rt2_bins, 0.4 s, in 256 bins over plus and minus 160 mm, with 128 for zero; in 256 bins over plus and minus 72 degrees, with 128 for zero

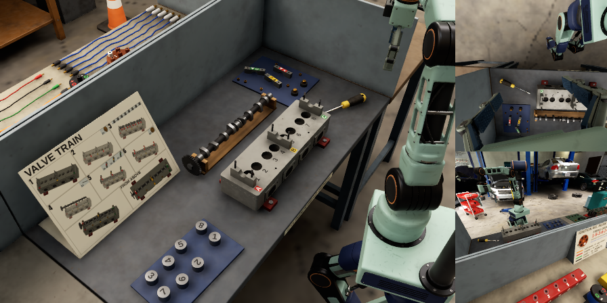R 149 -426 357, 0 0 -100, 0 100 0, 138. Base. Camera 215 827 1140, 23 -66 -72, -94 -34 0

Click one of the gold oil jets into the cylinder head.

0 128 128 128 128 128 128 0 152 82 128
